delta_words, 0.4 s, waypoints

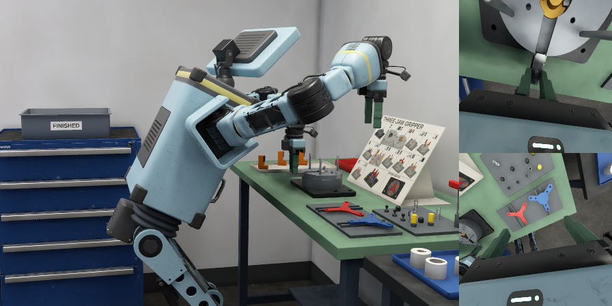R 415 178 1630, 1 100 0, -3 0 -100, 110. L 241 407 2053, 1 100 1, 23 1 -97, 18. Base. Camera 487, 0 17 99, 100 -1 0

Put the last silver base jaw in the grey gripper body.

R right 0 L right 3 away 1 tipaway 0 close 9 B500500500
